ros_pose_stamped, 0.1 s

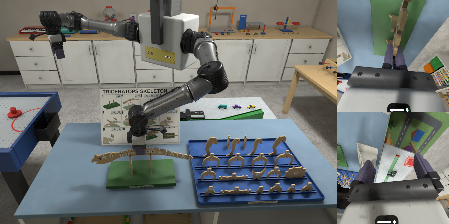R 463 -388 420, 0 0 -100, -40 -91 0, 94. L 581 253 149, 0 -1 -100, 79 62 0, 6. Base. Camera 1126 765 813, -70 -47 -53, -56 83 0
right_pose: {position: {x: 0.4627, y: -0.3880, z: 0.4196}, orientation: {x: -0.978, y: 0.207, z: -0.001, w: 0.001}}
right_gripper: {position: 0.0940}
left_pose: {position: {x: 0.5806, y: 0.2529, z: 0.1487}, orientation: {x: 0.437, y: 0.900, z: -0.002, w: 0.002}}
left_gripper: {position: 0.0059}
base: {forward: 0.0000, left: 0.0000, turn_left: 0.000}

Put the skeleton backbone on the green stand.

right_pose: {position: {x: 0.4628, y: -0.3880, z: 0.4197}, orientation: {x: -0.978, y: 0.207, z: -0.001, w: 0.001}}
left_pose: {position: {x: 0.5806, y: 0.2528, z: 0.1440}, orientation: {x: 0.437, y: 0.900, z: -0.002, w: 0.002}}
left_gripper: {position: 0.0000}
base: {forward: 0.0000, left: -0.0001, turn_left: 0.000}
